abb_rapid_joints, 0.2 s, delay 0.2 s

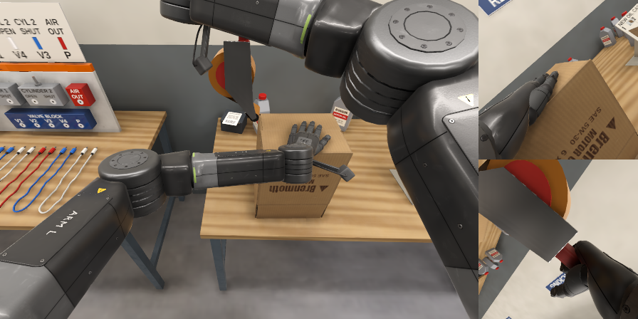R joints 114 -6 -97 53 37 -98 -11, 625 -77 1375, 26 -96 -11, 94 28 -22, 11, tips 4 14 126, 20 41 65, 5 40 65, -10 34 62, -20 33 60. L joints 76 -4 -91 77 17 -60 76, 552 -198 1033, 38 -17 -91, -83 36 -42, 31, tips 56 -104 73, 27 -145 95, 5 -155 100, -18 -147 96, -40 -123 84. Torso joints 384. Base. Head 0 43. Camera 76 0 1481, 72 0 -69, 0 -100 0
T_ROB_R: MoveAbsJ [113.7,-6.4,-97.4,52.7,36.5,-98.0,-11.1], vmax, fine, tool0;
T_ROB_R: g_MoveTo 10.9;
T_ROB_R: Set_thumb [3.5,14.3,126.2];
T_ROB_R: Set_index [20.4,40.6,65.2];
T_ROB_R: Set_middle [5.4,39.7,64.6];
T_ROB_R: Set_ring [-10.0,34.3,61.8];
T_ROB_R: Set_little [-19.9,33.2,60.3];
T_ROB_L: MoveAbsJ [76.1,-3.9,-90.7,76.5,17.3,-60.0,76.5], vmax, fine, tool0;
T_ROB_L: g_MoveTo 30.7;
T_ROB_L: Set_thumb [55.5,-104.3,73.4];
T_ROB_L: Set_index [27.0,-144.9,95.4];
T_ROB_L: Set_middle [4.7,-155.1,99.7];
T_ROB_L: Set_ring [-17.9,-146.5,95.5];
T_ROB_L: Set_little [-40.0,-123.0,84.4];
Set_torso [384.0];
Set_base [0.0,0.0,0.0];
Set_head [-0.1,43.5];

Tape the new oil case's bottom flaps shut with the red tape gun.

T_ROB_R: MoveAbsJ [103.2,-18.2,-95.4,41.4,24.0,-98.8,-12.6], vmax, fine, tool0;
T_ROB_R: g_MoveTo 0.0;
T_ROB_R: Set_thumb [3.1,21.5,126.3];
T_ROB_R: Set_index [20.7,42.8,59.7];
T_ROB_R: Set_middle [4.6,41.9,58.0];
T_ROB_R: Set_ring [-11.3,36.4,55.1];
T_ROB_R: Set_little [-18.5,35.9,54.7];
T_ROB_L: MoveAbsJ [75.9,-4.1,-90.9,75.6,18.6,-59.9,75.7], vmax, fine, tool0;
T_ROB_L: g_MoveTo 28.6;
T_ROB_L: Set_thumb [57.8,-102.1,76.1];
T_ROB_L: Set_index [26.8,-141.3,99.7];
T_ROB_L: Set_middle [3.7,-150.8,104.4];
T_ROB_L: Set_ring [-17.9,-144.3,98.8];
T_ROB_L: Set_little [-40.2,-123.3,84.8];
Set_torso [385.0];
Set_base [0.0,-0.1,0.0];
Set_head [-0.2,43.5];
